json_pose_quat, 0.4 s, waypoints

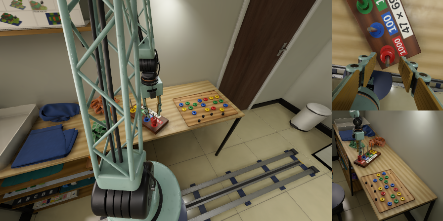R -138 -435 157, 0 -1 -100, -100 0 0, 54. Base. Head -108 44. Camera -45 132 727, -22 -69 -69, -95 31 0
{"arm": {"position": [-0.138, -0.435, 0.157], "rotation": [0.003, 0.707, -0.707, 0.002], "gripper": 0.054}, "base": [0.000, 0.000, 0.000], "head": [-1.883, 0.767]}

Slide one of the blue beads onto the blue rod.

{"arm": {"position": [-0.183, -0.439, 0.216], "rotation": [0.001, 0.707, -0.707, 0.001]}}
